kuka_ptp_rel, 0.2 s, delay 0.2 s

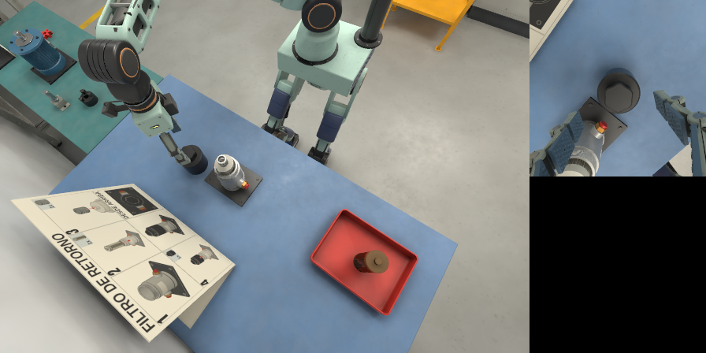R joints 62 60 86 86 -60 88 -119, 544 -150 145, 0 1 -100, -62 -79 -1, 96. Torso joints 290. Camera 673 250 721, -26 -24 -93, -52 85 -8

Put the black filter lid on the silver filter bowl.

PTP_REL {A1 0.00, A2 0.00, A3 -0.03, A4 0.11, A5 -0.01, A6 -0.08, A7 0.07}
